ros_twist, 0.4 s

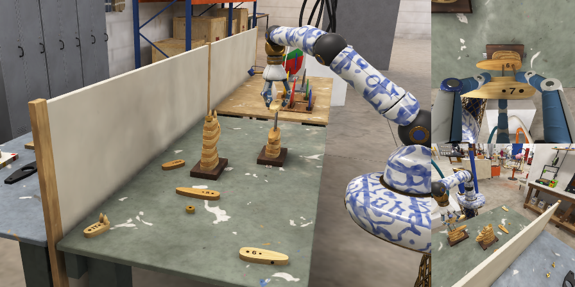R 515 -340 238, -6 -1 -100, -50 -87 4, 52, tips 0 -33 145, 29 16 146, -31 17 147. Base. Camera 310 1185 627, 26 -90 -35, -96 -28 3

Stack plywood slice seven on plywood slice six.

twist: {linear: {x: 0.000, y: 0.002, z: -0.018}, angular: {x: 0.00, y: 0.00, z: 0.00}}
gripper: {position: 0.037}
thumb: {thumb_x: 0.000, thumb_y: 0.000, thumb_z: 0.000}
index: {index_x: 0.000, index_y: 0.000, index_z: 0.000}
middle: {middle_x: 0.000, middle_y: 0.000, middle_z: 0.000}
cmd_vel: {linear: {x: 0.000, y: 0.000}, angular: {z: 0.000}}
